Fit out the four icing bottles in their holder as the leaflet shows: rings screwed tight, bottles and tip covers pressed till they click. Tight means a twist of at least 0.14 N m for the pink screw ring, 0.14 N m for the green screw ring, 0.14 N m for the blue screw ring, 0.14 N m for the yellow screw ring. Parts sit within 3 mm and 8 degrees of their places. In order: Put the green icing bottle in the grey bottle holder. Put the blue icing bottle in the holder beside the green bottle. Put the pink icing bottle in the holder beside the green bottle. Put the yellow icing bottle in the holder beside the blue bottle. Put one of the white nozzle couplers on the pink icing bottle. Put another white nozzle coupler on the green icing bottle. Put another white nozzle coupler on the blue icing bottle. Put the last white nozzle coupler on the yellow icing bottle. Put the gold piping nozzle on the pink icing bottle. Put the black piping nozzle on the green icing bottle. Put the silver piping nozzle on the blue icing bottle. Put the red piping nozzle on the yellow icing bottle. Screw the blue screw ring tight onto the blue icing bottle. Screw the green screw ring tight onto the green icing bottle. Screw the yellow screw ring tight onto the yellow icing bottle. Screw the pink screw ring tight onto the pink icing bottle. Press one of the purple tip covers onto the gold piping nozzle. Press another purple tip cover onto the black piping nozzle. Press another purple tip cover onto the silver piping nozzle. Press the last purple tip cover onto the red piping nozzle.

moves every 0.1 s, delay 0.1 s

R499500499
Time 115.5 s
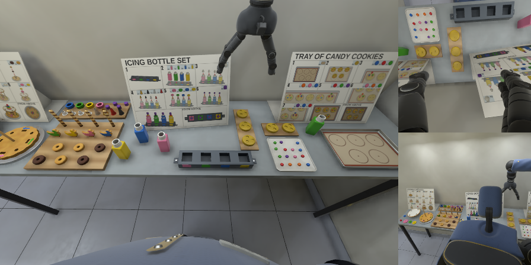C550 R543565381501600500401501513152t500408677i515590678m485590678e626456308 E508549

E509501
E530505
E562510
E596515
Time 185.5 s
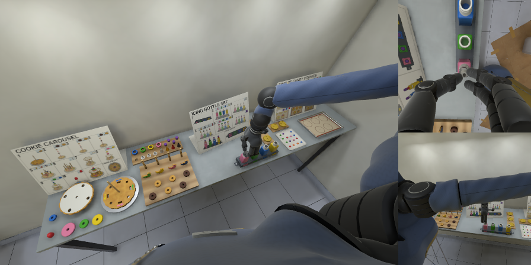C550 R569683369500600500533500406005t500484677i515513678m485510677e664547339 E485550

R500504498
hold
hold
hold
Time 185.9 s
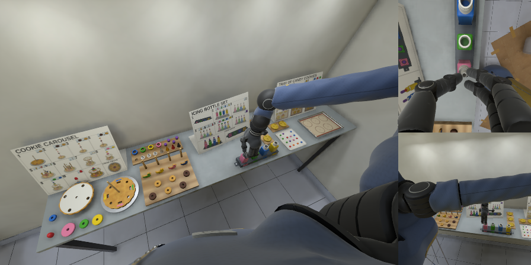C550 R569685368500600500533500406005t500484677i515513678m485510677e664548339 E485550

hold
Rt500499500i500499500
Rt500498500i500502500m500502500
Rt500497500i500503500m500503500
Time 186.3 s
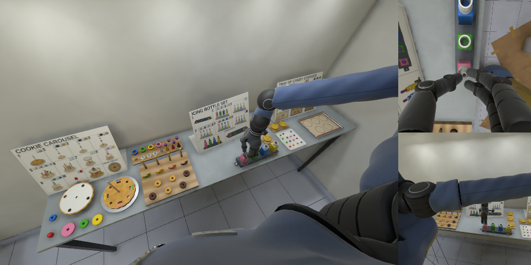C550 R569685368500600500533500406005t500483677i515513678m485510677e664548339 E485550

Rt500497500i500504500m500504500
Ri500504500m500505500
Rt500499500m500505500
Rt500501500
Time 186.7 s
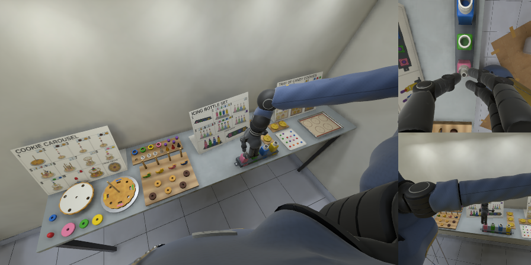C550 R569685368500600500533500406013t500480677i515517678m485514677e664548339 E485550

Rt500501500m500502501
hold
hold
R498491499i500499500
R493482499
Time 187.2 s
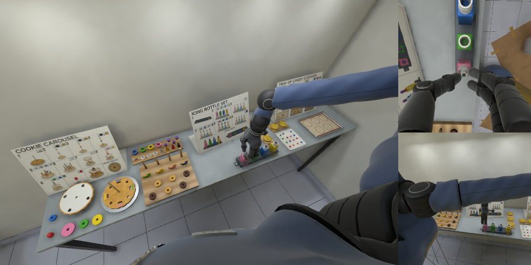C550 R569684368500600500533500406014t500481677i515518678m485517678e664548339 E485550

R476475499
R458474500
R444478502
R437484502
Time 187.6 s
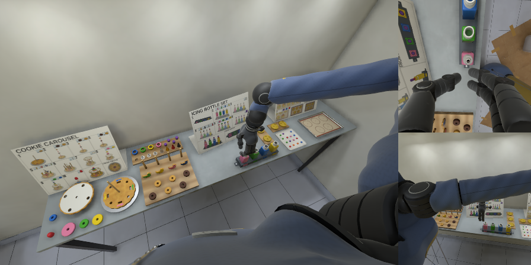C550 R557674369499600501533501406013t500481677i515517678m485517678e653544349 E485550

R435489501e435491551
R435492501e431489548
R434494501
R434496500
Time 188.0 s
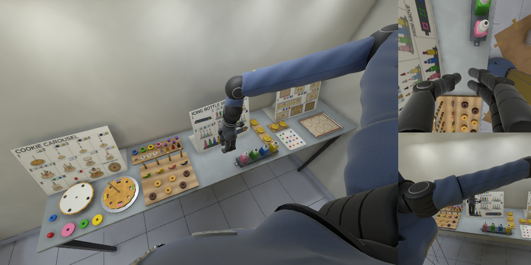C550 R526670370500600500533500406013t500481677i515517678m485517678e627541368 E485550

R435498501
R436499501500500500500e433504528
R435501502e429502525
R435502502
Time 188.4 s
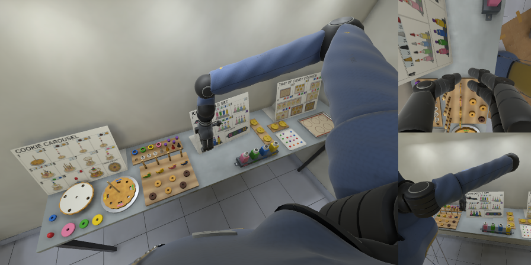C550 R498670370501600500533500406013t500481677i515517678m485517678e598542380 E485550

R436503501
R436506500
R436506502e436510509
R436508502e434510506
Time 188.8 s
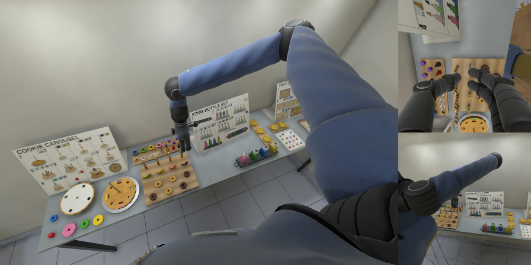C550 R474673371501600500533499406013t500481677i515517678m485517678e571546386 E485550

R436509502e434512502
R437510502
R438514501
R439516502
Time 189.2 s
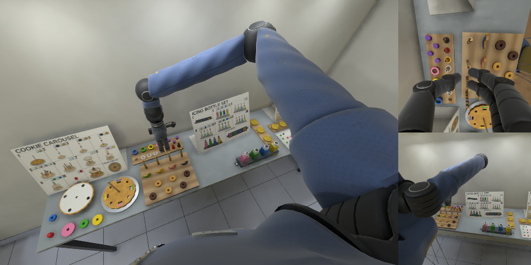C550 R443677372501600499533499406013t500481677i515517678m485517678e544549386 E485550

R439520502e437521489
R443525502e440522486
R449533501e443527483
R459537502
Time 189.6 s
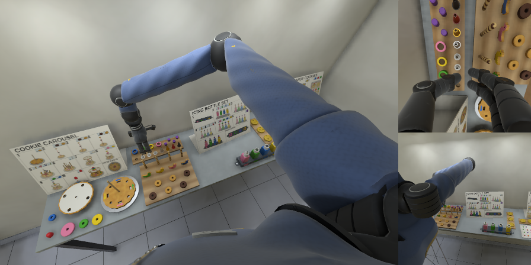C550 R418688372501600499533499406013t500481677i515517678m485517678e519557380 E485550

R476534501
R492526500
R502514501
hold
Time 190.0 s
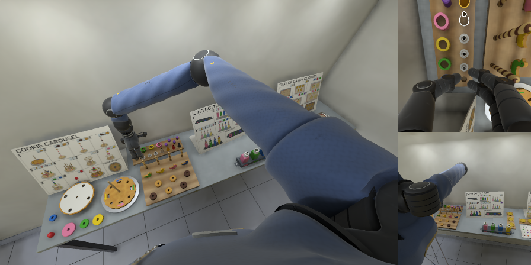C550 R411699372501600499533499406013t500481677i515517678m485517678e512566377 E485550

hold
hold
hold
R501499499
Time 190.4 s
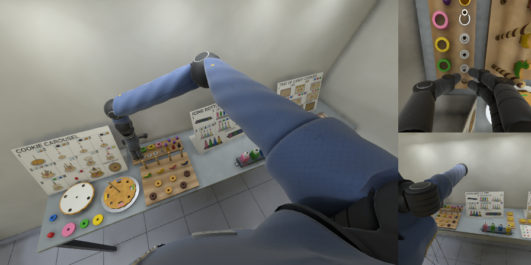C550 R411700373500600500533500406013t500481677i515517678m485517678e512566377 E485550

R502499499
hold
R502499500
hold
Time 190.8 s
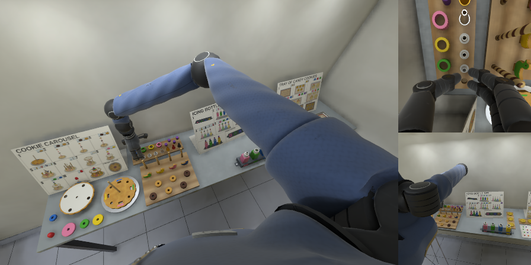C550 R411700373500600500533500406013t500481677i515517678m485517678e512566377 E485550

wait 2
R502504499
R502509499
R502512499
R501512499
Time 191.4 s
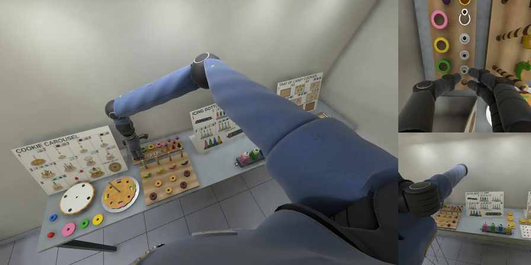C550 R411703373500600500533500406013t500481677i515517678m485517678e512568376 E485550

R501512499
R501509499t500505500i500496500m500495500
R502505499i500495500
Rt500505500i500495500m500494500
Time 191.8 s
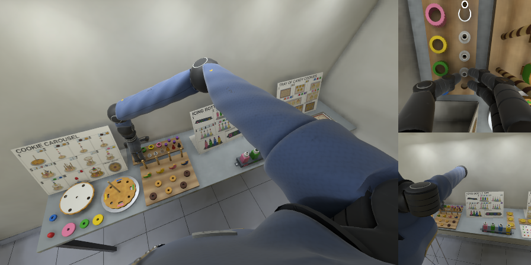C550 R411707373500600500533500406010t500483677i515515678m485515678e511571376 E485550

Rt500501500i500495500m500494500
Ri500500499m500494500
R501500499t500502499i500498499m500499499
Ri500499499
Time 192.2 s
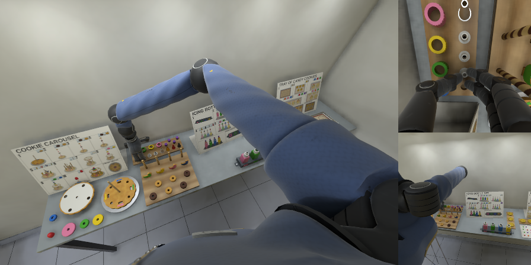C550 R411707373500600500533500406004t500484677i515513678m485509679e511571376 E485550

hold
Rm500502500
hold
hold
R501494499
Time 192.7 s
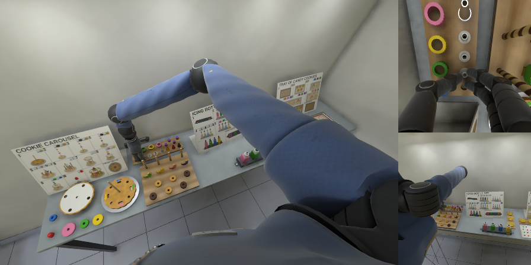C550 R411707373500600500533500406004t500485677i515513678m485511678e511571376 E485550

R502488499
R503475500
R507465500
R523459500e518475510
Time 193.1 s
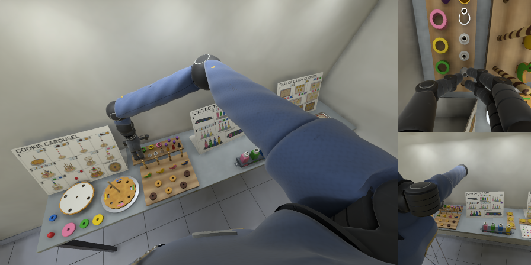C550 R413696373499600500533501406004t500485677i515513678m485511678e514565378 E485550

R541460499e534473514
R554465500
R560473500
R563479500
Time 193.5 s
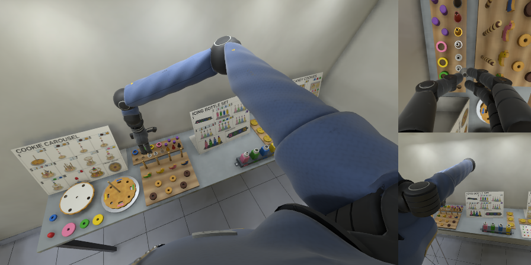C550 R432684373499600501533501406004t500485677i515513678m485511678e535554384 E485550

R565482499
R566486499e557489505
R566488499e557488502
R566490499e557491500
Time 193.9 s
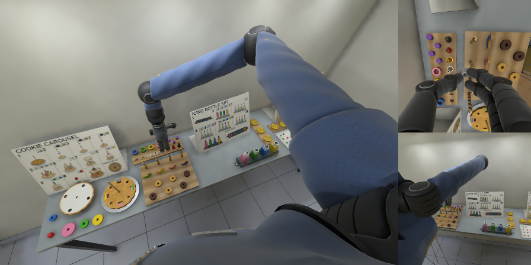C550 R459677373499600501533501406004t500485677i515513678m485511678e561548386 E485550

R566491500e560494497
R567493500e561496493
R567494500e559493490
R567496498
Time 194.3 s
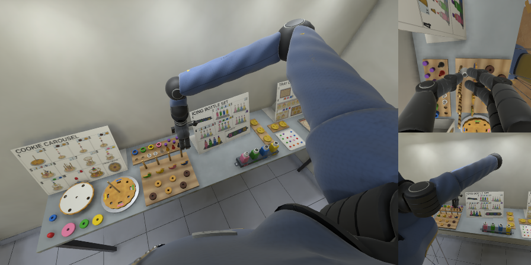C550 R487674374499600501533501406004t500485677i515513678m485511678e588544383 E485550

R566495499
R566496499
R567498500e559496477
R566499500e557497474
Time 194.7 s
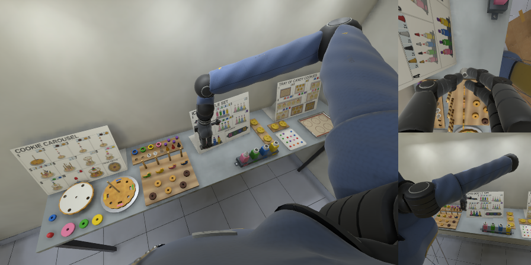C550 R518672374499600500533501406004t500485677i515513678m485511678e616542374 E485550

R566499499e558499470
R566500499e556502467
R566501499e555501464
R566502500e553503461
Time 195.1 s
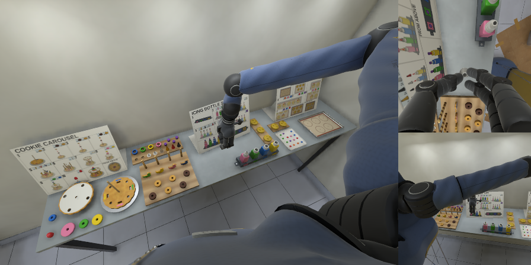C550 R542672374499600500533500406004t500485677i515513678m485511678e642541358 E485550

R565503499e550504459
R565505499e544504459
R564507500e540505459
R560510499e535507461
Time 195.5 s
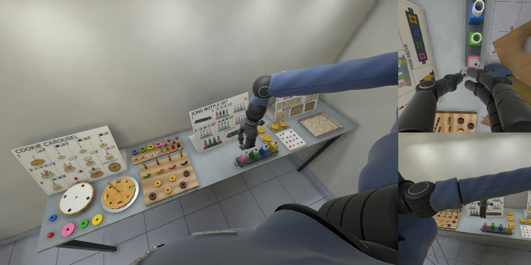C550 R573675375500600500533500406004t500485677i515513678m485511678e664543338 E485550

R553512499e526507468
R535515499e514506481
R517514500e502506497
R505507500e496502505
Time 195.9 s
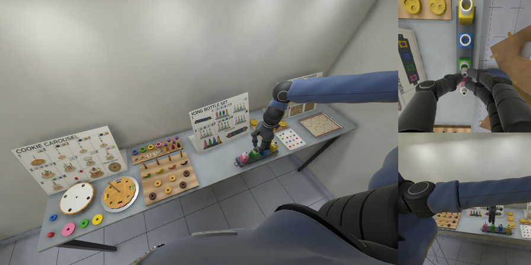C550 R586680376500600500533500406004t500485677i515513678m485511678e673546327 E485550

R500502499
hold
hold
hold
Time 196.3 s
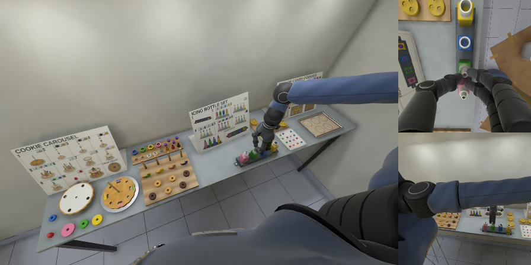C550 R586681375500600500533500406004t500485677i515513678m485511678e673546327 E485550

hold
R498500499
hold
R498499499
R499499499
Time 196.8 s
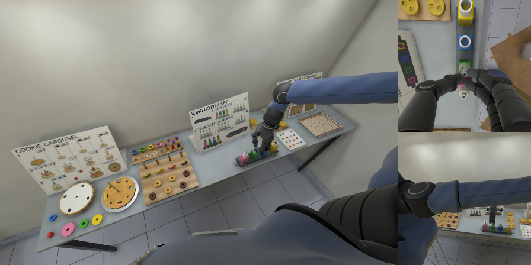C550 R586681375500600500533500406004t500485677i515513678m485511678e673546328 E485550

hold
hold
R500503499
R501507499
R501509499
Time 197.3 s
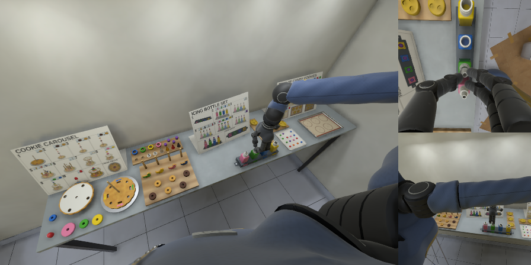C550 R586682375500600500533500406004t500485677i515513678m485511678e672546328 E485550

R500507500
R500504499
hold
hold
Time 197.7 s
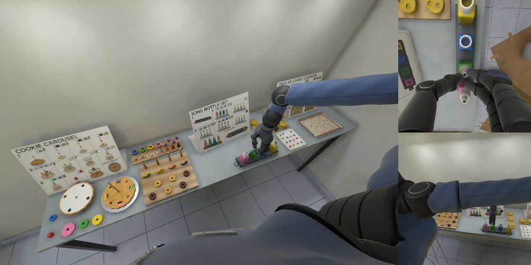C550 R586685376500600500533500406004t500485677i515513678m485511678e672547328 E485550

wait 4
R500500499
hold
hold
Rt500501500i500499500
Rt500499500i500499500
Rt500498500i500502500m500502500
Rt500497500i500503500m500503500
Rt500496500i500505500m500505500
Ri500503500
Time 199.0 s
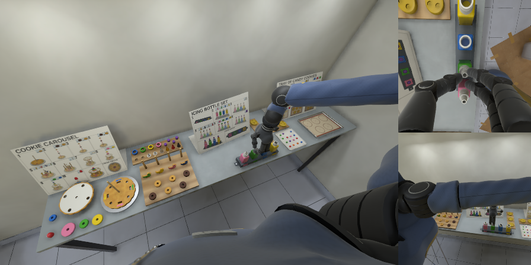C550 R586685376500600500533500406008t500483677i515515678m485513678e672547328 E485550

Rm500504500
hold
hold
hold
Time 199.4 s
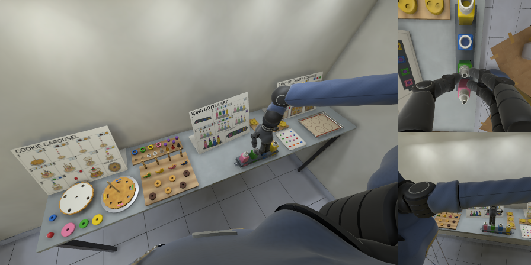C550 R586685376500600500533500406014t500480677i515518678m485517678e672547328 E485550

R498491498t500501500
R494483498
R479477499
R461475499e475489532
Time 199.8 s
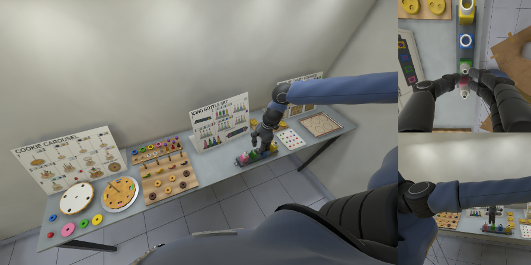C550 R580678376500600500533500406013t500481677i515518678m485517678e671546329 E485550

R446477500500500500500e463487545
R439483500e454491551
R437489500e448492553
R437492499
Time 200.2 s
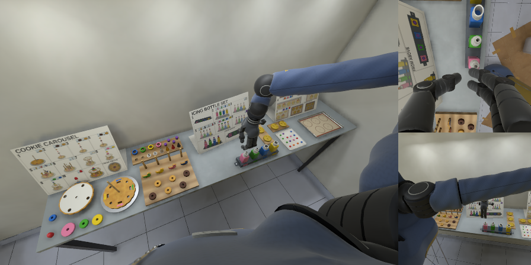C550 R555671376500600500533500406013t500481677i515518678m485517678e655541348 E485550

R437493500
R437496499e439499545
R437498499e439499541
R436498500e435500538
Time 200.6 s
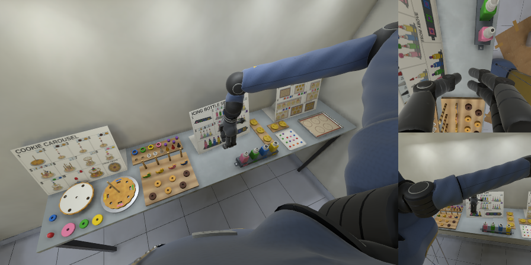C550 R531670376500600500533500406013t500481677i515518678m485517678e631539366 E485550

R437500500
R436500501
R437503500
R438503500e435508522
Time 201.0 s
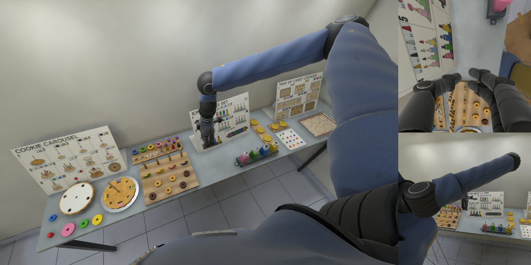C550 R504670376500600500533500406013t500481677i515518678m485517678e605541378 E485550

R438504500e434505519
R438505500
R438506500
R439509500
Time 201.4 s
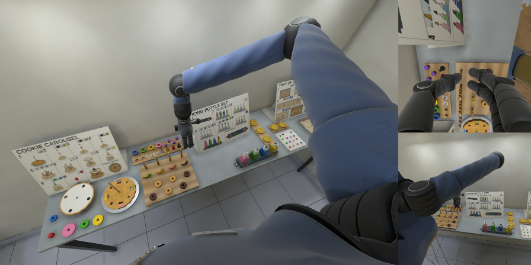C550 R477674376500600500533500406013t500481677i515518678m485517678e578545385 E485550

R439509501e437513506
R440512500e435514503
R441514500e437516499
R440515500
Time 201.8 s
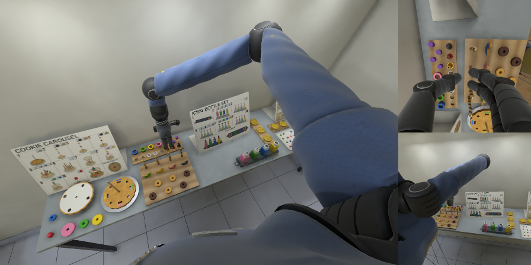C550 R448680376500600500533499406013t500481677i515518678m485517678e552549386 E485550

R441520501
R444525500
R452531501
R460537500501500501500
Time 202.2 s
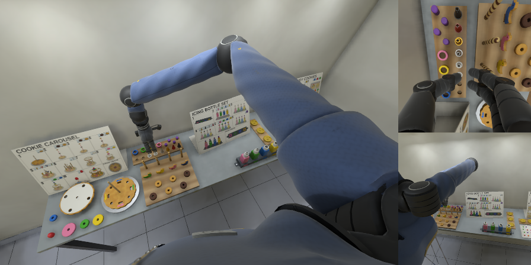C550 R425692376500600499533499406013t500481677i515518678m485517678e528558382 E485550

R476534500
R492524500i500499500
R502512500e492510497
R503503500
